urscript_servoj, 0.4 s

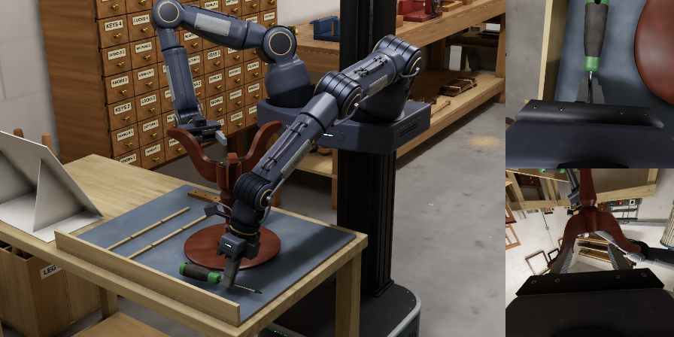R joints 37 59 7 114 87 68 -3, 464 -130 245, 54 84 0, -84 54 0, 68. L joints 4 91 3 31 -16 44 -78, 715 134 39, 23 -19 -96, -96 -18 -20, 5. Torso joints 577. Base. Camera 1725 1027 848, -72 -58 -37, -62 79 -3
servoj([0.6534, 1.0241, 0.1215, 1.9877, 1.5183, 1.1800, -0.0526]) # right
rq_move(98) # right
servoj([0.0756, 1.5869, 0.0591, 0.5494, -0.2763, 0.7727, -1.3558]) # left
rq_move(243) # left
set_torso([0.577])
set_base([0.000, 0.000, 0.0000])

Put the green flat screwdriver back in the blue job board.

servoj([0.6592, 1.3556, 0.0765, 1.7264, 1.4981, 1.2100, -0.1296]) # right
rq_move(91) # right
servoj([0.0813, 1.5942, 0.0692, 0.5448, -0.2875, 0.7684, -1.3554]) # left
rq_move(255) # left
set_torso([0.576])
set_base([0.000, 0.000, 0.0002])
